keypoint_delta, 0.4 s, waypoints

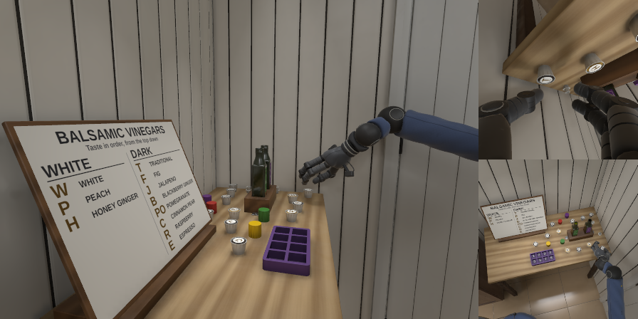R 276 234 1008, -55 67 49, -80 -25 -55, 49, tips 0 -36 176, 15 35 178, -15 35 178. Base. Camera 1145, 0 15 99, 100 0 0

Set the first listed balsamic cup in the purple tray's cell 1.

R505509516512496512503503507t500500500i500500500m500500500 B500500500
